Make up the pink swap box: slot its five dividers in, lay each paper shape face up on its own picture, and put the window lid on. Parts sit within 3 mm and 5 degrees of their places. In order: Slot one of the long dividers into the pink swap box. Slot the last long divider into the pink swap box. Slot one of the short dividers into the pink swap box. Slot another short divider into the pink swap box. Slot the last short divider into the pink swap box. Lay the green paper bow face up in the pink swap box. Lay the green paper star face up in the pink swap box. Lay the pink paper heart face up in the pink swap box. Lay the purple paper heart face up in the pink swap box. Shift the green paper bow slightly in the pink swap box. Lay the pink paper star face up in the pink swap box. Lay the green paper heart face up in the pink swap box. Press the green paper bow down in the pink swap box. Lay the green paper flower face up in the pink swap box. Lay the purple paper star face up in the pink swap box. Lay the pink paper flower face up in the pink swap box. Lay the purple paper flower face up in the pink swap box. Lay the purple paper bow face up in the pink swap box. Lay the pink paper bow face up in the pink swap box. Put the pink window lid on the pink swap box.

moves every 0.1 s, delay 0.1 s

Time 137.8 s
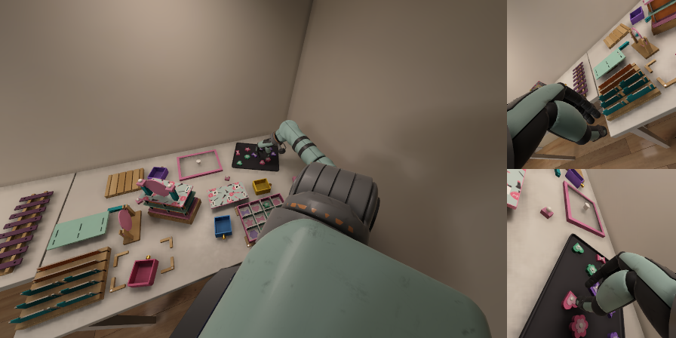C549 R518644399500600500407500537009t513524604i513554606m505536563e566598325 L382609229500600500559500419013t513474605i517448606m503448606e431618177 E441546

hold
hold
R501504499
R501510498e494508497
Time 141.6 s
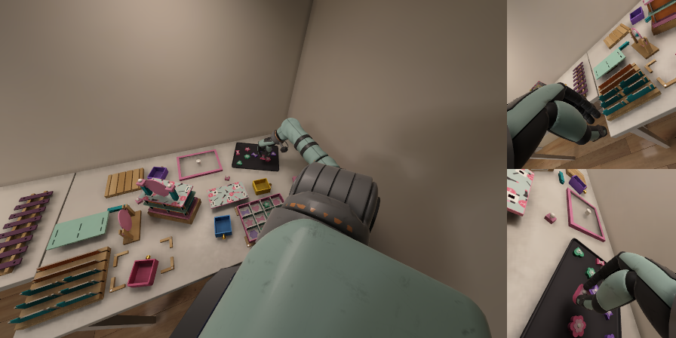C549 R519639396500600500405500530004t513526605i514549606m506537556e569596325 L382608229500600500559500419013t513474605i517448606m503448606e431618177 E441546

R498489479500486500500
R497495475500483500500
R497498473500482500500t500506498i500494498
R497498472499482501500t501507498i501493498
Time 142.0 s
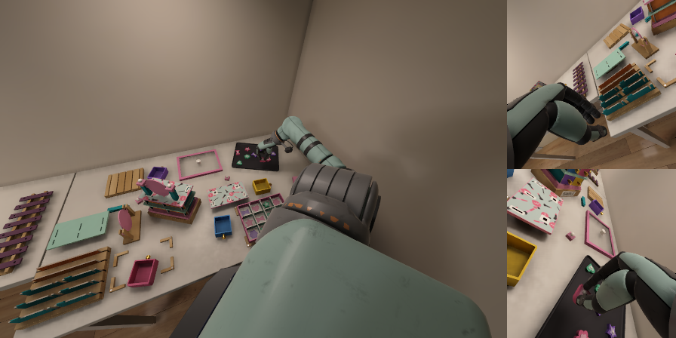C549 R517637388500600501401500510004t513526605i514549606m506537556e572595323 L382608229500600500559500419013t513474605i517448606m503448606e431618177 E441546

R497498472499482501500t500508497m500500499
R497498473500481500500i501492497m500500498e503501495
R497498473500481500500
R497499472499482500500t501508498m500501498
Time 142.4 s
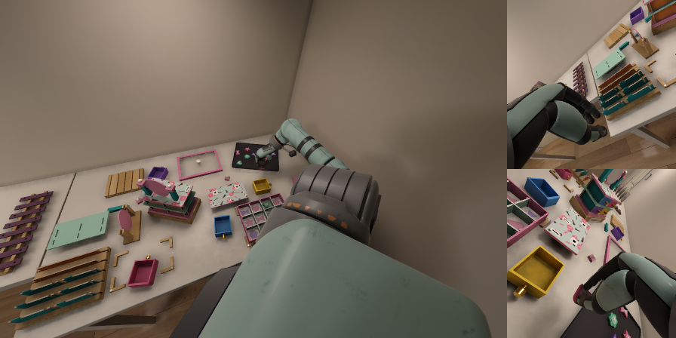C549 R516637376500600501402500482004t513526604i513549606m506537555e574595321 L382609229500600500559500419013t513474605i517448606m503448606e431618177 E441546

R497499472499482500500
R497498473500482500500
R497498472500482500500
R497498472499482500500
